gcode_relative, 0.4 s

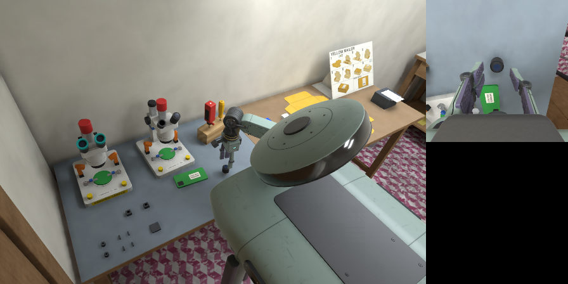R 573 -150 94, 0 0 -100, -99 16 0, 52. Base. Camera -111 397 1036, 60 -40 -69, -51 -86 6

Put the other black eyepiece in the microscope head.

G91 G1 X0.1 Y1.1 Z-8.6
